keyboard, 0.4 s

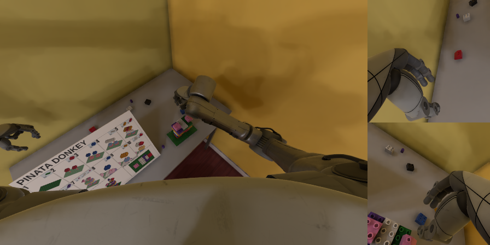R -6 547 408, 1 100 -1, -58 1 81, 44, tips 14 21 134, 26 80 135, 7 81 135, -11 43 71. L -683 553 217, 0 100 0, -20 0 -98, 42, tips 14 -21 134, 26 -79 135, 7 -80 135, -11 -44 71. Base. Camera 713, 0 87 50, 100 0 0

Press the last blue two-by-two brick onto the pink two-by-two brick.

R> d17 f58 w58 e4 x1 ring 0 0 1
